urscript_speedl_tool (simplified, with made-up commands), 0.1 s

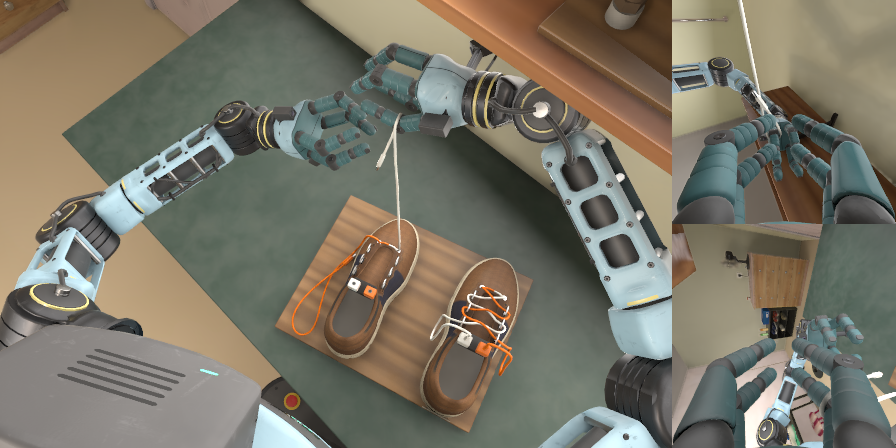R 13 545 409, -81 38 44, 33 93 -18, 16, tips 19 -16 131, 19 16 131, -19 16 131, -19 -16 131. L -6 646 408, 88 -37 -29, 32 0 95, 15, tips 19 16 131, 19 -16 131, -19 -16 131, -19 16 131. Base. Camera 1025, -6 92 38, 100 6 0

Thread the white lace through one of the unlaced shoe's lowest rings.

right: speedl(in_tool([0.000, 0.001, -0.003, 0.00, 0.00, 0.00]), a=5)
right: rq_move(219)
right: set_thumb([0.000, 0.000, 0.000])
right: set_index([0.000, 0.000, 0.000])
right: set_middle([0.000, 0.000, 0.000])
right: set_ring([0.000, 0.000, 0.000])
left: speedl(in_tool([0.012, 0.002, 0.006, 0.00, 0.00, 0.00]), a=5)
left: rq_move(220)
left: set_thumb([0.000, 0.000, 0.000])
left: set_index([0.000, 0.000, 0.000])
left: set_middle([0.000, 0.000, 0.000])
left: set_ring([0.000, 0.000, 0.000])
set_base([0.000, 0.000, 0.00])
